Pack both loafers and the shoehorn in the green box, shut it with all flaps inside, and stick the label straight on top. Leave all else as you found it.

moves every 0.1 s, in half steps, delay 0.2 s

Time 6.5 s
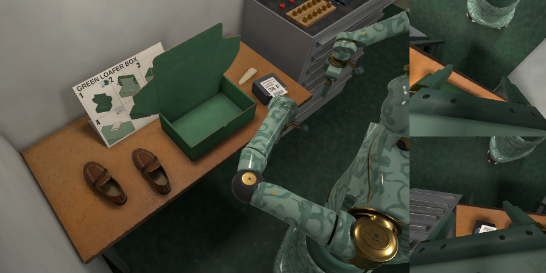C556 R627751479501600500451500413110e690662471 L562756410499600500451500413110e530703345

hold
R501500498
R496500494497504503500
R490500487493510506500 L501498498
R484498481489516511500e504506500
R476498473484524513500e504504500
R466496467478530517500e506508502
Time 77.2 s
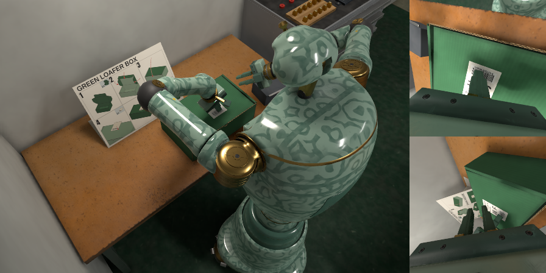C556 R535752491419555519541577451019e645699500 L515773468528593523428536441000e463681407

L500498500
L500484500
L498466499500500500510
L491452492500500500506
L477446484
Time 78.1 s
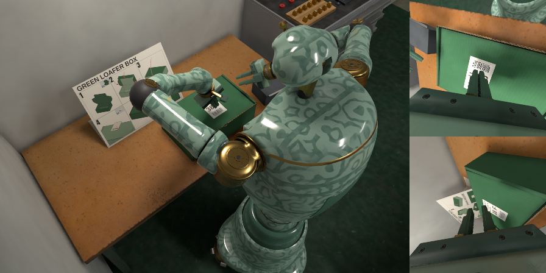C556 R535752491419555519541577451019e645699500 L510762464528593523428536440009e458674400

L417466443e462486410
L420468446500500500504e468490415
L436474459e482494434
L455482469e488498452
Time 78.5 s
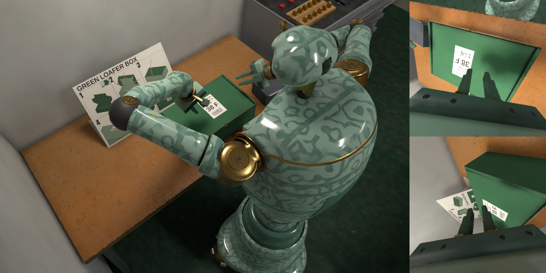C556 R535752491419555519541577451019e645699500 L492754452528593524429537440026e448671380

L477490484
hold
hold
hold
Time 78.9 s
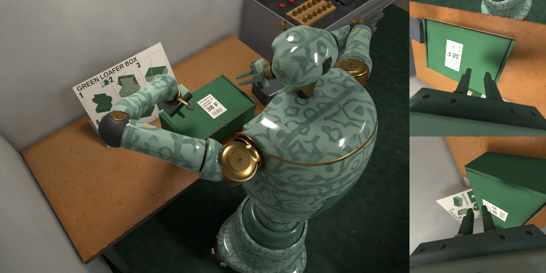C556 R535752491419555519541577451019e645699500 L482750446528593524429537440030e445670369

hold
hold
hold
hold
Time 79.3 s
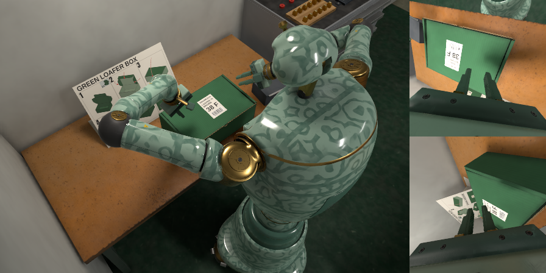C556 R535752491419555519541577451019e645699500 L482750446528593524429537440030e445670369

hold
hold
hold
hold
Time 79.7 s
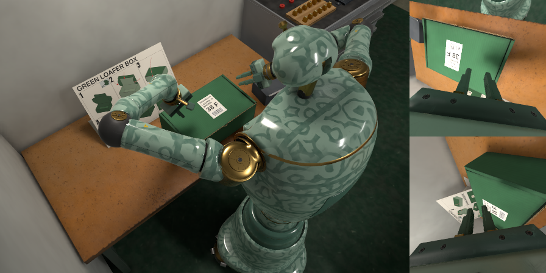C556 R535752491419555519541577451019e645699500 L482750446528593524429537440030e445670369

done
